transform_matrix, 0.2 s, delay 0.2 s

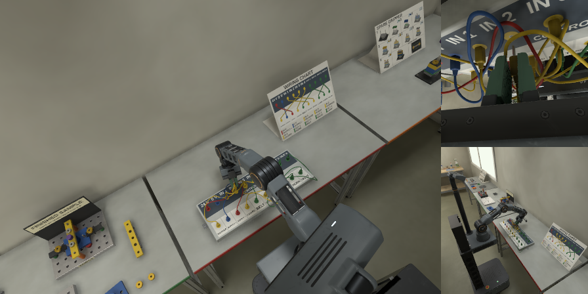R 540 56 97, -52 16 -84, -30 -95 1, 12. Base. Camera -36 319 1287, 55 -22 -81, -54 -83 -13
matrix: 0.797 -0.304 -0.522 0.540 -0.259 -0.953 0.159 0.056 -0.545 0.008 -0.838 0.097; gripper: 0.012
base: 0.000 0.000 0.000

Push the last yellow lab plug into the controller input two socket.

matrix: 0.799 -0.304 -0.518 0.539 -0.258 -0.953 0.161 0.057 -0.543 0.005 -0.840 0.090; gripper: 0.000
